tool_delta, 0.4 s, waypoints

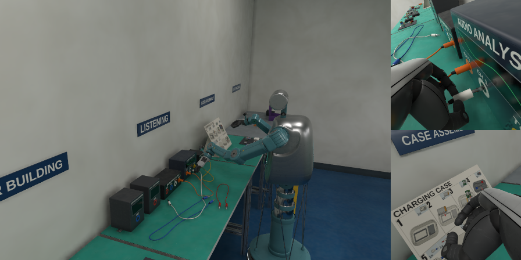R 320 624 2414, -83 55 -11, -13 0 99, 7, tips 18 31 106, 18 63 108, 6 44 74. L 15 857 1961, -40 91 14, 33 0 94, 2, tips 18 -35 106, 19 -57 108, 6 -45 63. Base. Camera 1710, 0 26 97, 100 -1 0

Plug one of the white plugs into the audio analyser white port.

R499500500500500500501t500500501i500500500m499500500 L513501505500501500499t502487493i502512494m500501500 B500500500
